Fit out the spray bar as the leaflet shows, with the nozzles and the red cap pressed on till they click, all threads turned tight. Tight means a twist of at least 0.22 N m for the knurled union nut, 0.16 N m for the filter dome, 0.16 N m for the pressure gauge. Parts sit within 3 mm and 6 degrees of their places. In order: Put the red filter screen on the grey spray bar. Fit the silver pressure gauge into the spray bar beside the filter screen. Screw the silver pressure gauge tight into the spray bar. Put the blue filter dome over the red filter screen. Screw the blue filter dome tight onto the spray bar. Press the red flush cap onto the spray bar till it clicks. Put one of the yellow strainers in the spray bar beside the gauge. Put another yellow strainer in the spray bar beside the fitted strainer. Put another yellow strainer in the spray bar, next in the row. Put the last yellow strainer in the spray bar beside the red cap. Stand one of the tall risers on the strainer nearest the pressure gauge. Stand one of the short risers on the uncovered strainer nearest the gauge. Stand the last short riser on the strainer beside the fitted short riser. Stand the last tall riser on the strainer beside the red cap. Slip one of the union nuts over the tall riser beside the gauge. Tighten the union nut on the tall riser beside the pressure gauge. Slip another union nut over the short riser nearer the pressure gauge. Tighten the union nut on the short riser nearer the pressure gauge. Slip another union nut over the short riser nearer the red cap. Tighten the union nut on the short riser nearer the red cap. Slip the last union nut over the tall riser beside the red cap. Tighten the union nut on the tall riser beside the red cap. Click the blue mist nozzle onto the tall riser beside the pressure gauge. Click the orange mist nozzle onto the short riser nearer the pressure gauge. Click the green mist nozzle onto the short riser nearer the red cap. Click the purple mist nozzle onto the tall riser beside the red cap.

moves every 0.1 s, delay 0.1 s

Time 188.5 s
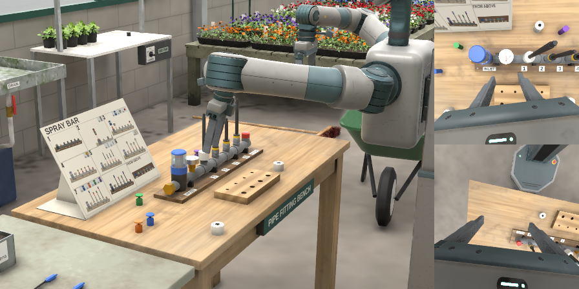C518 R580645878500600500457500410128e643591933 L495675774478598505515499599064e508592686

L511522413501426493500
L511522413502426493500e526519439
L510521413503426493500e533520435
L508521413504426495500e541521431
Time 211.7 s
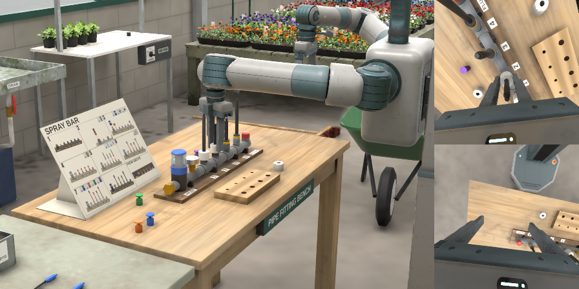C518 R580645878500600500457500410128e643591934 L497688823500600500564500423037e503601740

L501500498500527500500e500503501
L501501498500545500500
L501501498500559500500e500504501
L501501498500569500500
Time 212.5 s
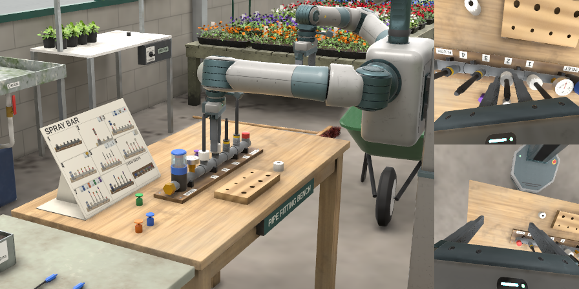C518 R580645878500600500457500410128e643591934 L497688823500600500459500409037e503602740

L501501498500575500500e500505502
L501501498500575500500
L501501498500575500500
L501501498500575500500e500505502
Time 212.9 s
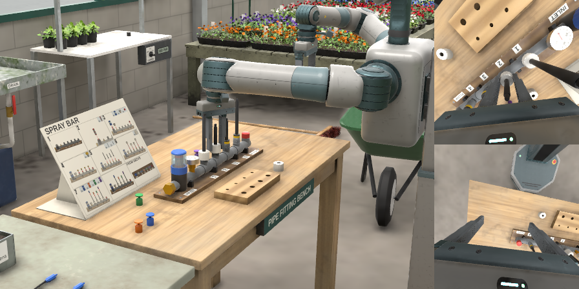C518 R580645878500600500457500410128e643591934 L497688823500600500405500469037e502604739

L501501498500575500500
L501501498500575500500
L501501498500575500500e500504503
L501501498500575500500
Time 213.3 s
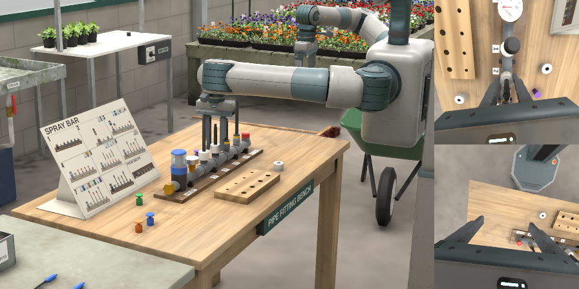C518 R580645878500600500457500410128e643591934 L497688823500600500413500549037e502605739

L501501498500575500500
L501501498500575500500
L501501498500575500500e500506501
L501501498500575500500
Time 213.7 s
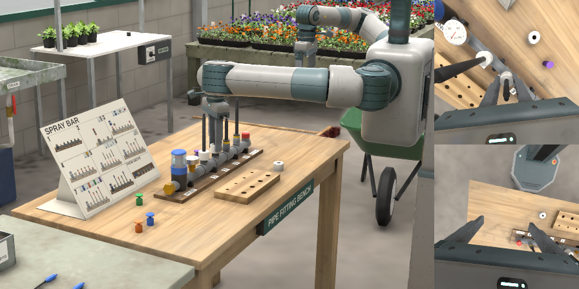C518 R580645878500600500457500410128e643590934 L497688823500600500477500597037e502606739

Re498499499 L501501498500575500500e500502503
L501501498500575500500
L501501498500574501500
L501501498500566501500e500504501
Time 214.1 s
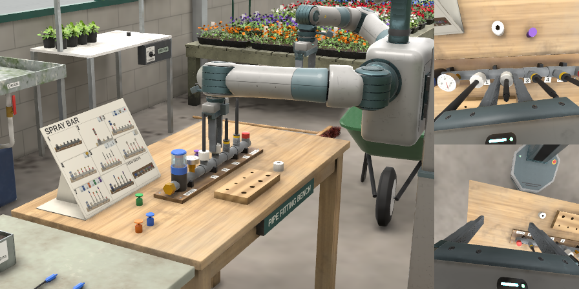C518 R580645878500600500457500410128e643590934 L497688823500600500557500582037e502607739

L501501498500556501500
L501501498500538500500
hold
hold
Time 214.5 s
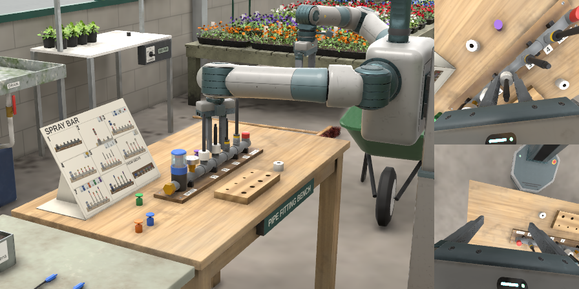C518 R580645878500600500457500410128e643590934 L497688823500600500592500538037e502607739

hold
hold
hold
L501501498500501500511
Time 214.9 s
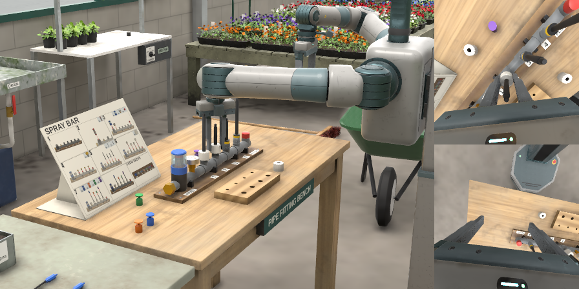C518 R580645878500600500457500410128e643590934 L497688823500600500594500534037e502607739

hold
L500500499
hold
L500499499500494500500
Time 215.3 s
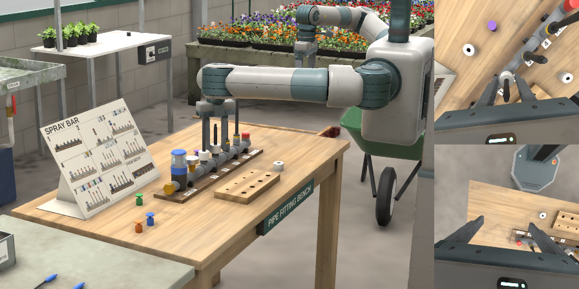C518 R580645878500600500457500410128e643590934 L497689823500600500594500534048e502607739

L500498499500481500500
L501497499500464500500e501497502
L501498499500447500500
L501498499500436501500
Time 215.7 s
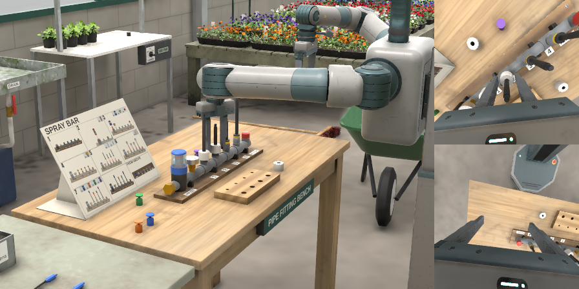C518 R580645878500600500457500410128e643590934 L497689823500600500578500562048e502607739

Re498501499 L501498499500429501500e501498502
L500498499500427500500
L500499499500426500500e501496503
L500499498500426500500
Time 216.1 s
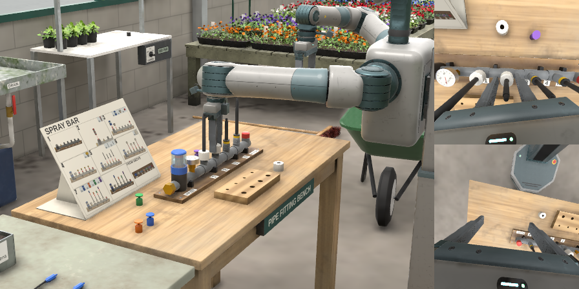C518 R580645878500600500457500410128e643590933 L497688823500600500510500599048e502606739

L501499498500426500500
L501498499500426500500
L501499499500426500500e500498502
Re497502501 L500500499500426500500
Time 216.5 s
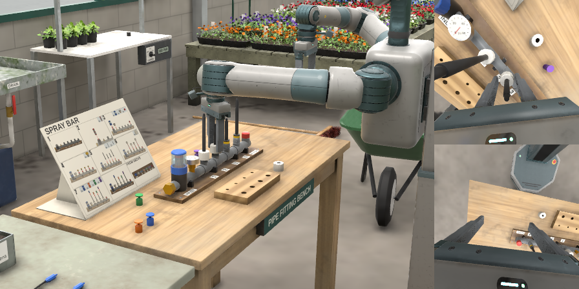C518 R580645878500600500457500410128e643590933 L498688823500600500433500574048e502605739

L500499499500426500500
L501500499500426500500e501498503
L501499499500426500500
L501498499500426500500
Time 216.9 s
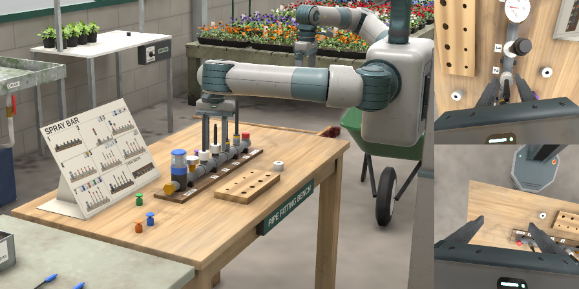C518 R580645878500600500457500410128e643591934 L497688823500600500400500501048e502604740

L501499498500426500500e500497502
L500499498500426500500
L500499498500426500500
L501500499500426500500e501497502
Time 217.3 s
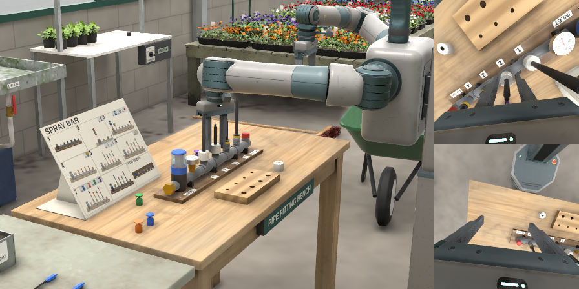C518 R580645878500600500457500409128e643590934 L497688823500600500432500427048e502603740

L501499499500426500500
L500499499500426500500
L500499499500426500500e501496502
L500499498500430500500
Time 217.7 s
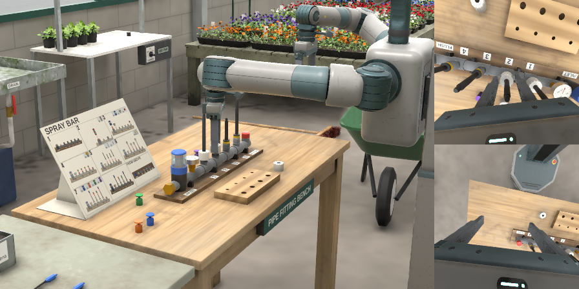C518 R580645878500600500457500410128e643591934 L497688823500600500508500400048e503602740

L501498498500439500500
L501499499500454500460
L501499499501472500460
L501500498500487500490
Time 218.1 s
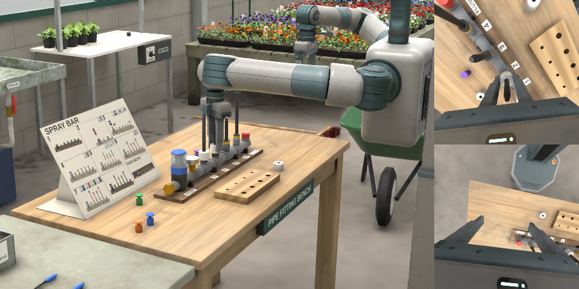C518 R580645878500600500457500410128e643591934 L497688823500600500561500421037e503601740

L501500498500496500490
L501500498500499500490
hold
L501500498500506500500
L501501498500520500500
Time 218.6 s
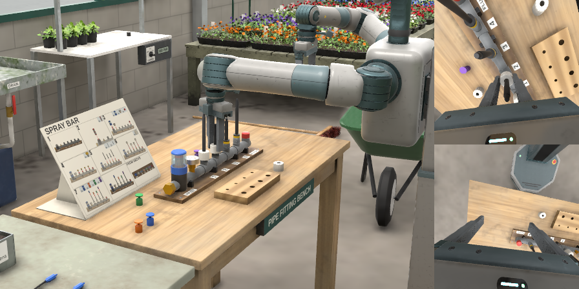C518 R580645878500600500457500410128e643591934 L497688823500600500564500423037e503601740

L501501498500538500500e500504500
L501501498500555500500
L501501498500567500500e500504501
L501501498500573500500
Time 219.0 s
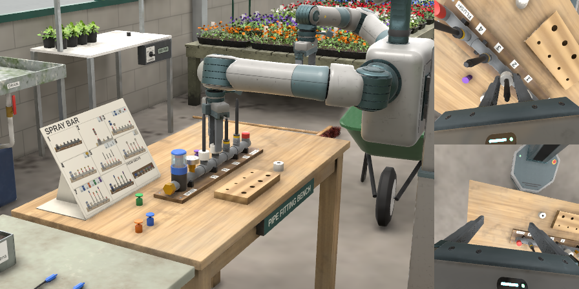C518 R580645878500600500457500410128e643591934 L497688823500600500517500401037e503602740

L501501498500576500500
L501501498500577500500e500505501
L501502498500577500500
L501502498500577500500
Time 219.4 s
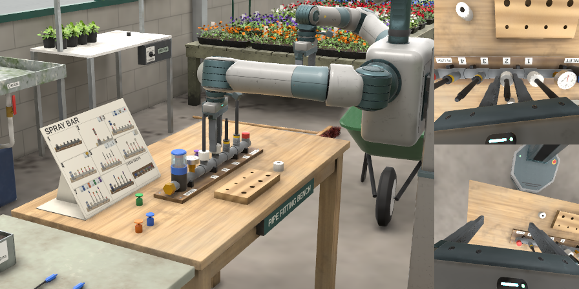C518 R580645878500600500457500410128e643591934 L497688823500600500446500416037e503603740

L501502498500577500500e500505500
L501502498500578500500
L501502498500578500500
L501502498500578500500e500505502
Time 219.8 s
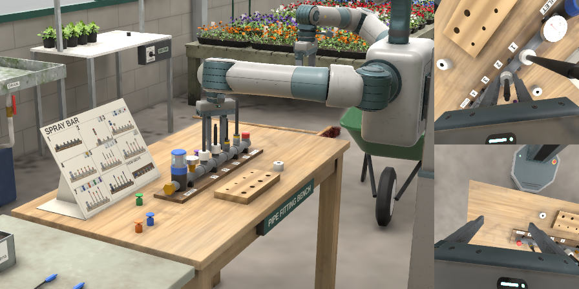C518 R580645878500600500457500410128e643591934 L497688823500600500401500485037e502604740

L501502498500577500500
L501502498500577500500
L501502498500577500500e500505502
L501502498500578500500
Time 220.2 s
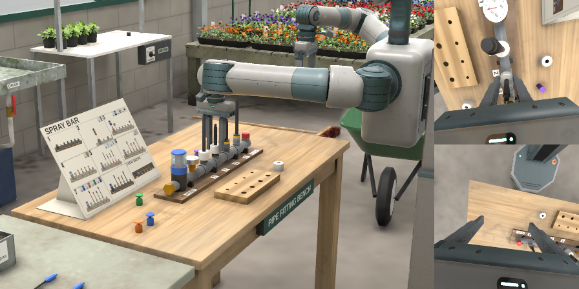C518 R580645878500600500457500410128e643591934 L497688823500600500424500565037e502605739

L501502498500578500500
L500502498500577500500e500505502
L500502498500577500500
L500502498500577500500
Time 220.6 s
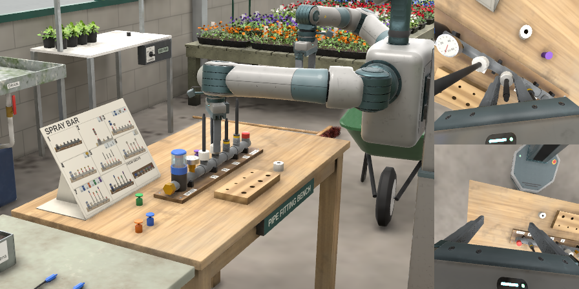C518 R580645878500600500457500410128e643591934 L497688823500600500499500600037e502606739

L500502498500574500500e500506501
L500502498500566500500
L501502498500551500490
L501502498500531500490
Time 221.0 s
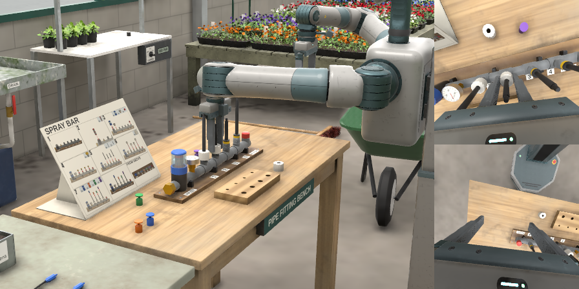C518 R580645878500600500457500410128e643590934 L497689823500600500569500572037e502607739

L501501498500517500490
L500501498500508500490
L500501499
hold
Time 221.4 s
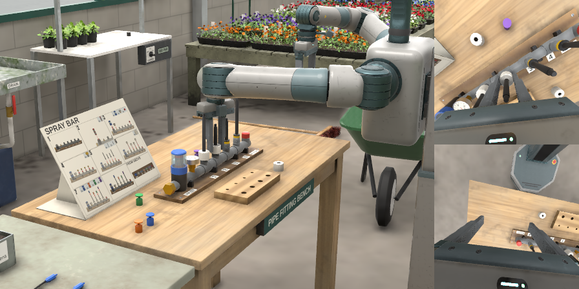C518 R580645878500600500457500410128e643590934 L498689823500600500581500559037e502607739

hold
hold
L500501499500503500527
hold
hold
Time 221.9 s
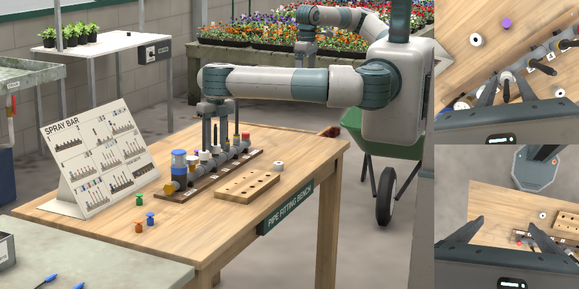C518 R580645878500600500457500410128e643590934 L497689823500600500582500558064e502608739

hold
L499499501
L495499507
L491499514
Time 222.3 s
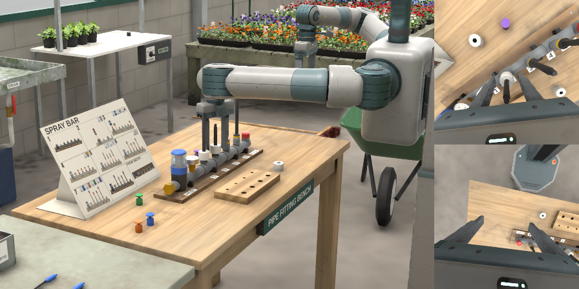C518 R580645878500600500457500410128e643590934 L497689823500600500582500557064e502608740

L487499519500498501500
Re498501499 L484500521501492501500e506501525
L481501519501481501500
L473502516501467500500
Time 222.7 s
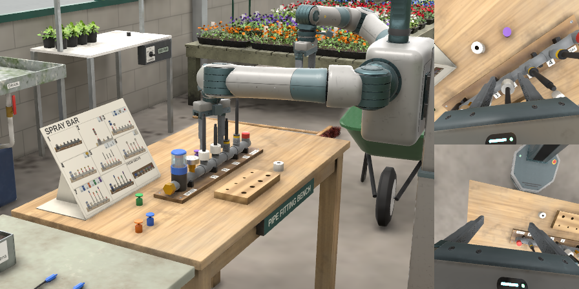C518 R580645878500600500457500410128e643590934 L493690830500600500579500561064e504608747

L462502514500452500500
L453504511500440500500e509507530
L446506508500432501500
L446508505500431501500
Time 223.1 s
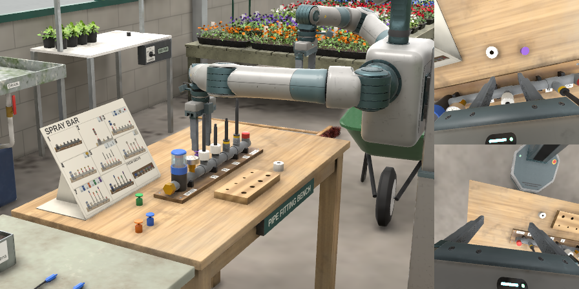C518 R580645878500600500457500410128e643591933 L480691834501600499537500593064e506610756

L453510503500436501500
L464512501500446501500
L478512500500460502500
L489510499500474502500e508507513
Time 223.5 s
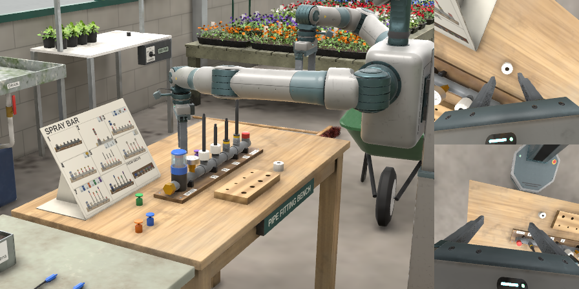C518 R580645878500600500457500410128e643591933 L466694836501600500470501595064e510615765

hold
L498502498
hold
hold
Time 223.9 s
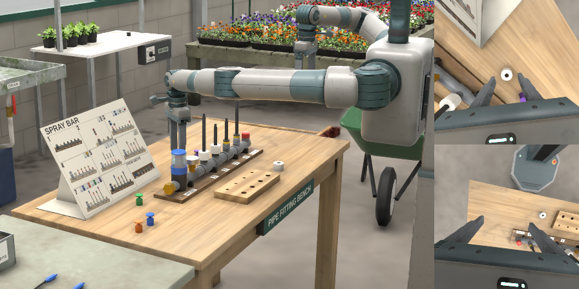C518 R580645878500600500457500410128e643590934 L464696836500600500454500589064e511615766

hold
L501503498
L502509498
L502518498
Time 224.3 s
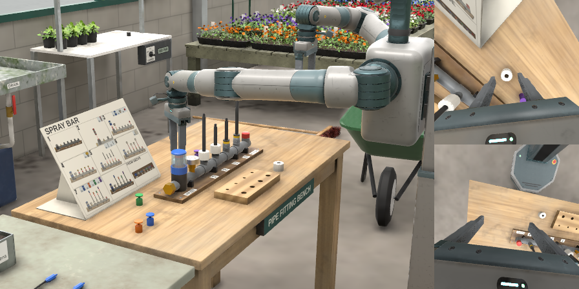C518 R580645878500600500457500410128e643590934 L463698836500600500454500589064e511616766

L501525499
L500524499
L501519499
L501511498
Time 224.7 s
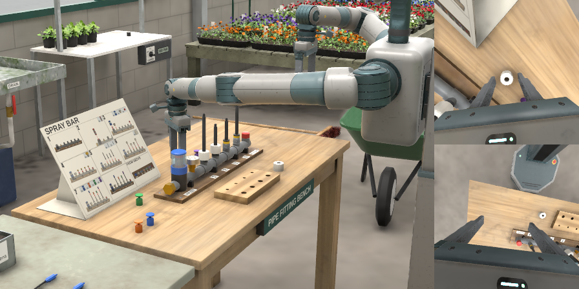C518 R580645878500600500457500410128e643590934 L463706836500600500454500589064e512621768

L501504498500500500460
L501501498500500500460
L502500499500500500460
L501499498501500500490
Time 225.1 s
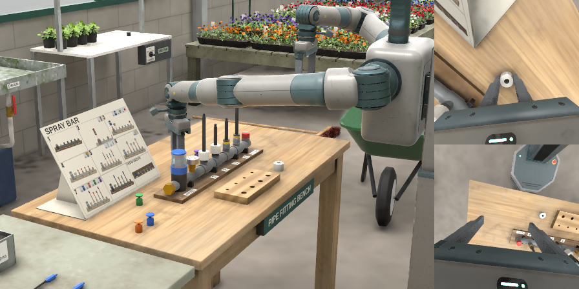C518 R580645878500600500457500410128e643590934 L463707836500600500454500589037e513622768

L501499498501500500490
L501499498500500500490
L501499498500500500500
hold
